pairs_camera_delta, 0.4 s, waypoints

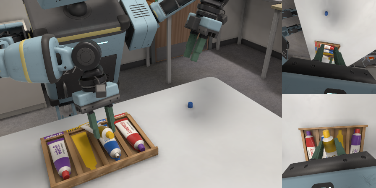R -99 99 718, 16 94 30, -82 30 -50, 36. L 157 -121 831, -30 90 32, 39 42 -82, 31. Base. Camera 553, -5 -86 -51

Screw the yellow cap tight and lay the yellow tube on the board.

R: position x=-41 y=+52 z=+9 rotation rx=+12.5 ry=+4.6 rz=+8.9 grip=-6 | L: position x=+14 y=+63 z=+72 rotation rx=+7.9 ry=-2.1 rz=-14.4 | base forward=+0 left=+0 turn_left=+0.0
